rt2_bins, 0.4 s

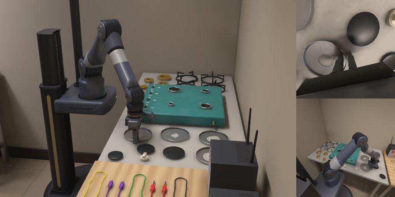R 380 -388 855, 0 0 -100, 0 -100 0, 16. Base. Camera 645 -1781 1650, -14 91 -38, 99 15 0

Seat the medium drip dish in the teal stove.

0 128 128 128 128 128 128 255 128 128 128
